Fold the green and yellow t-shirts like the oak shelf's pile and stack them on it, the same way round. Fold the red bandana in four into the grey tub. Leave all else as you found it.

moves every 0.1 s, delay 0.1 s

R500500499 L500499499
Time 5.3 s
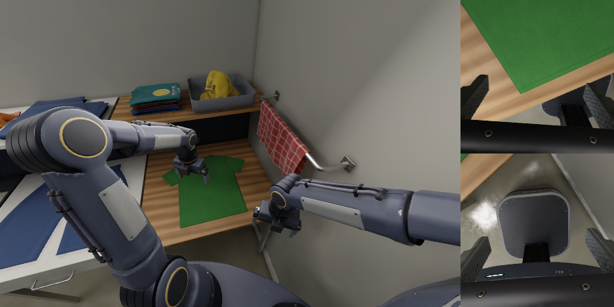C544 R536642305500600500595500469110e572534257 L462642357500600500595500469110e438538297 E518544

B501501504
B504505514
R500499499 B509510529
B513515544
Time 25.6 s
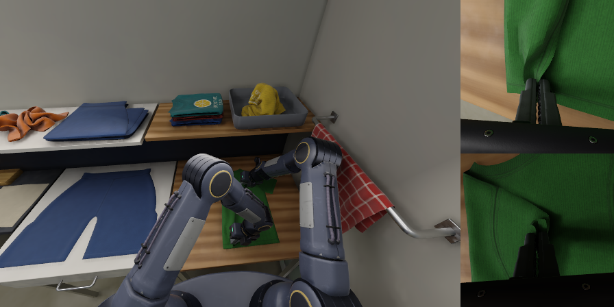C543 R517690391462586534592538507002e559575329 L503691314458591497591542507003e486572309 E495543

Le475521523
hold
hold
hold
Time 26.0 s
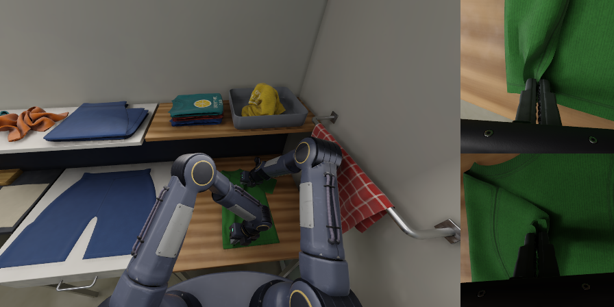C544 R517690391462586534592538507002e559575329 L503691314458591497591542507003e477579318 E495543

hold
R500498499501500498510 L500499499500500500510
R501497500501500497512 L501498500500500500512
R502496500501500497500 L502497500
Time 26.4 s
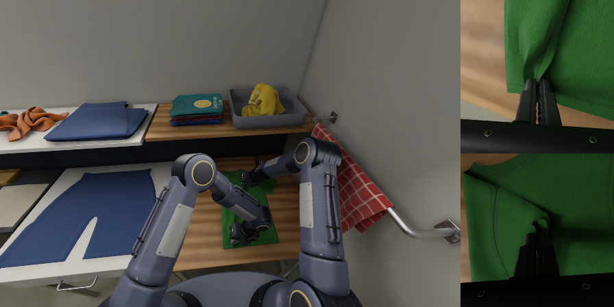C543 R518690391463586535593537507002e558575329 L503692314458591497591542507003e477579318 E495543

R503497499500501497519 L503497499500500500519
R504497499500501496500 L505497499
R505497499500500496504 L506497499500500500504e501503501
R507496499501501494500 L507497500
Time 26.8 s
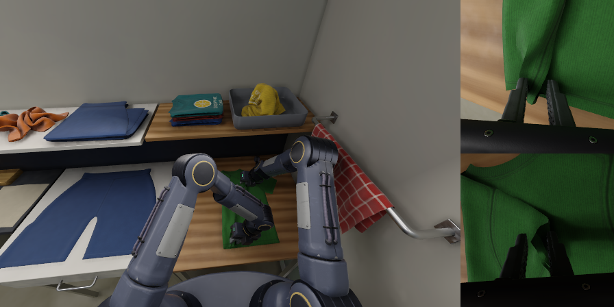C543 R519689391468588535594532507021e554573328 L505691314458591497591542507022e478578317 E495543

R510496500501503492504 L509496500500500500504
R512495500501504491500 L513495500
R517494501501504490505 L517494500500500499503
R522491501501506491500 L523492502501500495500
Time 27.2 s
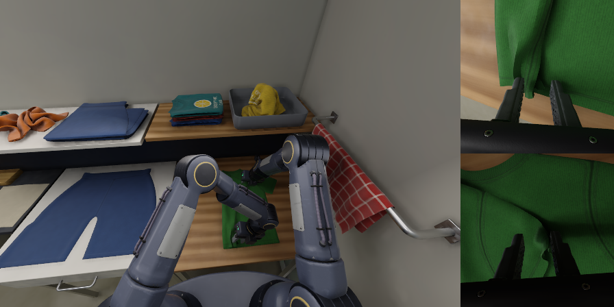C543 R523687392477590537597523504029e547570327 L509689315458591496590542507030e479579317 E495543

R526488501502507491505 L530489502501500491500
R533485502502509491500 L539485503501500488500e499496498
R537484502502509492500 L543484504501500488503e501499499
R539489502502509493500 L543489504501500487500e504502499
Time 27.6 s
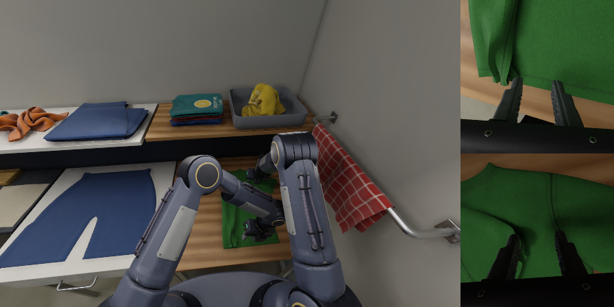C543 R534683393493591540599510495039e538565323 L521685316468595497594532507033e481578316 E495543

R538497502501509494500 L541496503501500487500e506504499
R538506502501510496500 L540506503501500488500e509512501
R538513502501510497503 L538513503501500488500e511516502
R539521501501510497500 L536522502502500488500e512520503
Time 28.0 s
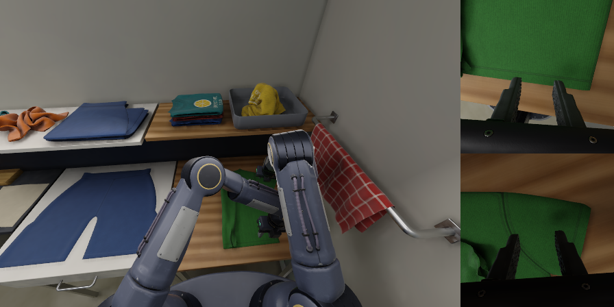C543 R548681394505591542599503483039e536565323 L537682318483599498598517508036e483580315 E495543

R535524501501509498500 L532525501502500488500
R521516500501506499500 L519517500
R507506499 L506506500500500497500
R499499499
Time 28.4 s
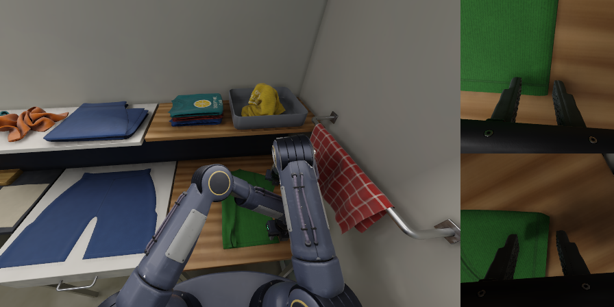C544 R563690394513590542595500470042e541573328 L551691318499600500600501508036e488588316 E495543

hold
hold
hold
L499500499
R499500500 L499501499
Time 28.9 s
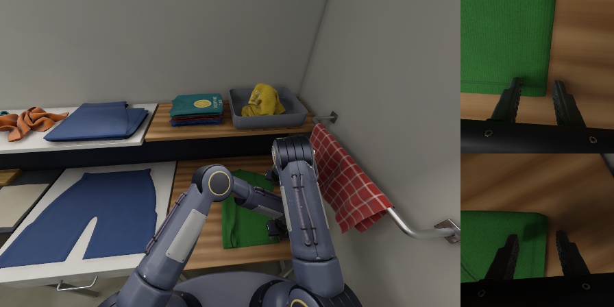C543 R564690394514590542595500469042e541573328 L551692319500600500600500508036e488588316 E495543

L499502499
R500501500 L500502499
L500502499
R500501500 L499503499
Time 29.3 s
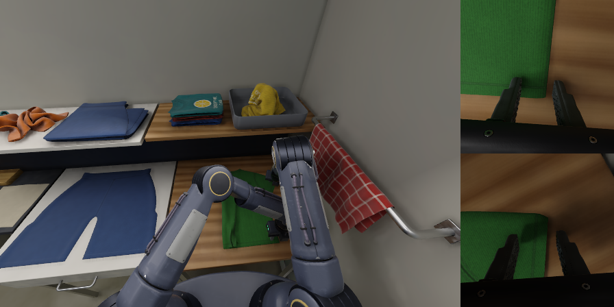C543 R564691395514590542595500469042e541573328 L552693318500600500600500508036e488588316 E495543

hold
R500501500 L499502499
R500501500 L499502499
L499503499
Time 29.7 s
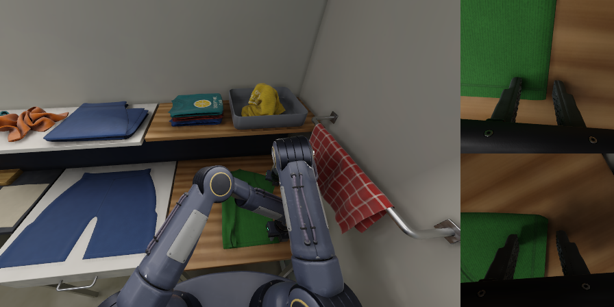C543 R564691395514590542595500469042e541574329 L552694318500600500600500508036e488589316 E495543

R499501499 L499502500
R499501500 L499503499
R500501500 L499503499
R500501500 L499502499
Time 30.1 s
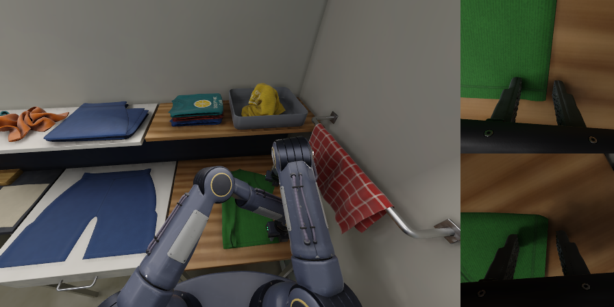C543 R564693396514590542595500469042e541575329 L552695319500600500600500508036e489590317 E495543

R500501500
R499501501
hold
R500500500
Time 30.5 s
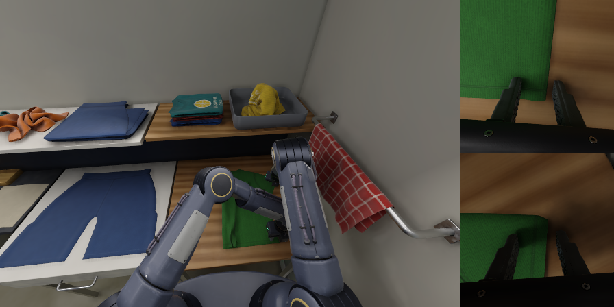C543 R565693396514590542595500469042e541576330 L552695319499600500600501508036e489590316 E495543

R500501500500500500494 L499501499500500500496
R498501500 L498502499
R497500500500500499489 L497502499500500499491
R497500500
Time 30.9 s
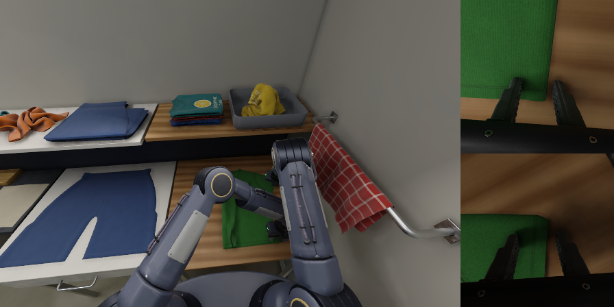C543 R564694396513590542595500469042e541576330 L551695319499600500600501508031e489590316 E495543

R497500500500500500484 L497502499500500499496
R498500499 L497502499
R498501499500500500494 L497502499500500500495
R497501500
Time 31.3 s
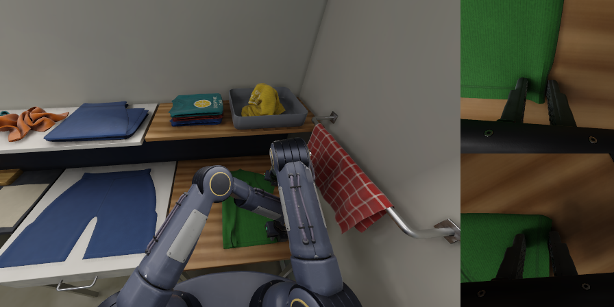C543 R563694397514590542595500469021e540576330 L550695319500600500600500508018e488589317 E495543

R497501500500500500495 L497502499500500500496
R497501500
R497501500500500500495 L497501499500500500496
L496502499
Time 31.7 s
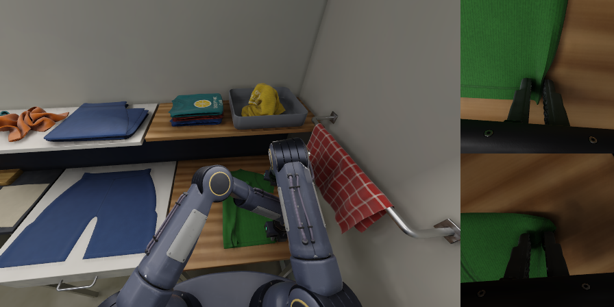C543 R563694397514590542595500469011e539577330 L550695319499600500600501508010e488589317 E495543

R497501500499500500497 L497502498500500499497
L496502498
R497502500500500500495
R496501500 L496502499
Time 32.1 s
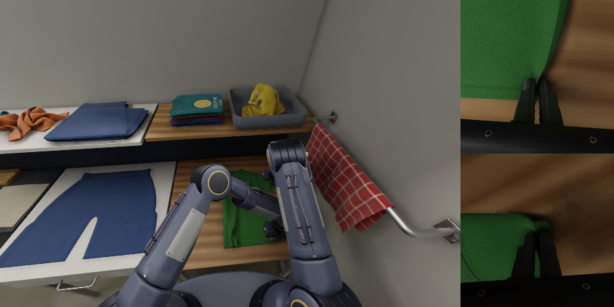C543 R562694397514590542595500469005e538577330 L549695319500600500600500508005e487588317 E495543

hold
hold
R498502499 L498502498
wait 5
L498502499500500501500
hold
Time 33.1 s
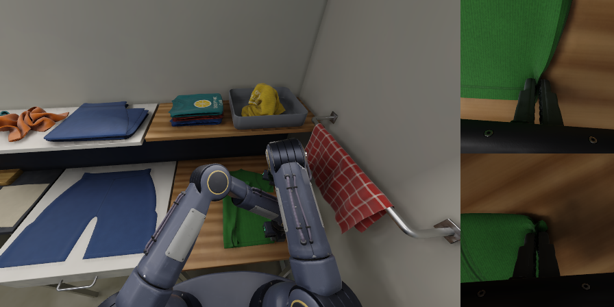C543 R561694398514590542595500469003e538577330 L549695319500600500600500508005e487588317 E495543

R498501499
R496493499499497499500 L497498498500500498500
R493481498500493499500 L496493498501500496500
R491472499500491498500 L495489498501500495500
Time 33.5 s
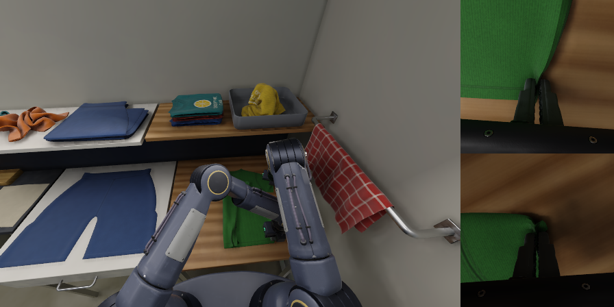C543 R561693397513590542596499471003e537576330 L548694318501600500600499508005e486587317 E495543

R489470498500491498500 L496487498501500494500
R485474498500491498500 L495488499500500494500
R483475498500492498500 L493489499500500495500
R479477498500492498500 L492490499500500495500
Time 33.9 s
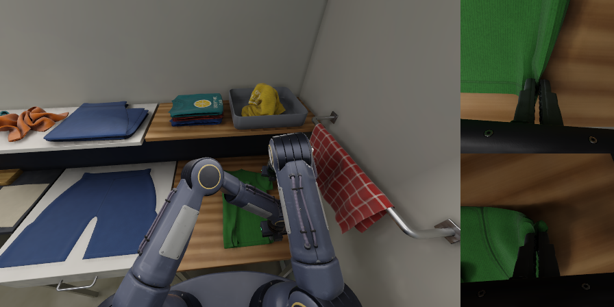C543 R556682397510589544599497483003e537568325 L547690318508600501599491508005e481582318 E495543

R476479497500492499500 L491491498501500495500
R474482497500492499500 L489492498501500495500
R473485497500492498500 L489493498500500495500
R471487497500492498500 L488494498500500495500
